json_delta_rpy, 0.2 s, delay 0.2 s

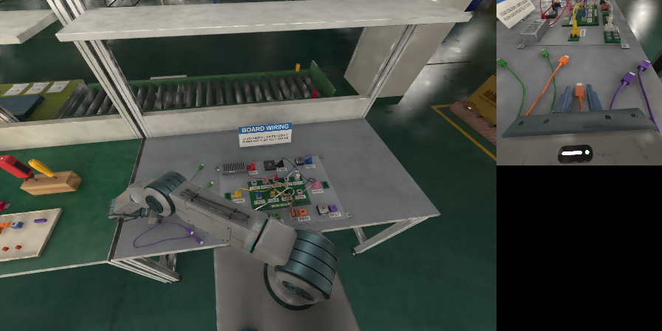R 400 383 17, 10 -85 -52, -99 -12 1, 27. Base. Camera -2 139 802, 60 -10 -79, -16 -99 0

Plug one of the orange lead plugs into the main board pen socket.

{"arm": {"position": {"x": 0.0, "y": 0.0, "z": 0.5}, "grip": 0.00}}
